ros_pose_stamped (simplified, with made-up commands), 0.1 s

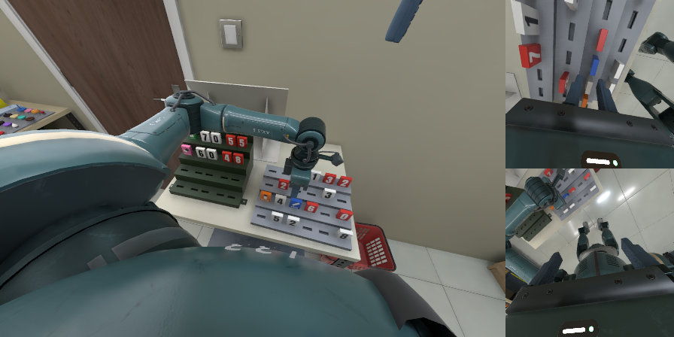R 288 -3 539, 0 0 -100, 0 -100 0, 110. L 425 129 120, 0 -1 -100, -93 -36 0, 27. Base. Head 37 47. Camera 93 47 555, 55 41 -73, 60 -80 0
right_pose: {position: {x: 0.2883, y: -0.0034, z: 0.5392}, orientation: {x: -1.000, y: 0.000, z: -0.001, w: 0.000}}
right_gripper: {position: 0.1100}
left_pose: {position: {x: 0.4246, y: 0.1291, z: 0.1203}, orientation: {x: 0.825, y: -0.565, z: 0.003, w: 0.003}}
left_gripper: {position: 0.0268}
base: {forward: 0.0000, left: 0.0000, turn_left: 0.000}
head: {pan: 0.642, tilt: 0.822}

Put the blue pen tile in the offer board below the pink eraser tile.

right_pose: {position: {x: 0.2883, y: -0.0033, z: 0.5390}, orientation: {x: -1.000, y: 0.000, z: 0.000, w: 0.000}}
left_pose: {position: {x: 0.4245, y: 0.1142, z: 0.1083}, orientation: {x: 0.824, y: -0.566, z: 0.004, w: 0.002}}
base: {forward: 0.0000, left: -0.0001, turn_left: 0.000}
head: {pan: 0.639, tilt: 0.820}
